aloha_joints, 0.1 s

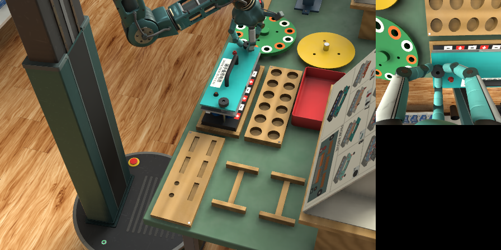R joints -30 4 106 15 -72 158, 395 212 121, -1 0 -100, -61 -79 1, 24, tips 0 -21 152, 17 10 152, -17 10 152. Torso joints 803. Base. Camera 562 -1014 1114, -21 64 -74, 97 22 -8
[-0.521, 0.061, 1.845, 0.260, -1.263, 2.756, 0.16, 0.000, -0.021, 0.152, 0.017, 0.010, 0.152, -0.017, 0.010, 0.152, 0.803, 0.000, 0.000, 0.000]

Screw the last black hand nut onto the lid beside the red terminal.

[-0.484, 0.083, 1.816, 0.397, -1.330, 2.533, 0.18, 0.000, -0.023, 0.152, 0.017, 0.011, 0.152, -0.018, 0.011, 0.151, 0.803, 0.000, 0.000, 0.000]
